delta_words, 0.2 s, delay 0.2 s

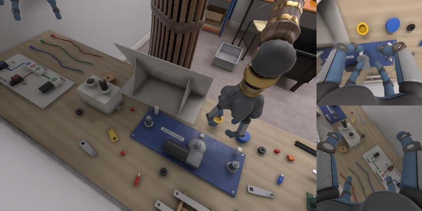R -491 307 689, 18 74 -64, -91 37 17, 195, tips 0 -110 179, 109 0 179, 0 109 179, -109 0 179. L 265 500 295, 0 100 0, 99 0 14, 58, tips 0 39 179, 38 0 178, 0 -38 178, -38 0 179. Base. Camera 644, 3 81 59, 100 -4 0

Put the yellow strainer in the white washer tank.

R right 0 tipaway 0m500500500 L right 24 down 28 away 70 ccw 7 open 1t500500500i500500500m500500500r500500500 B500500500
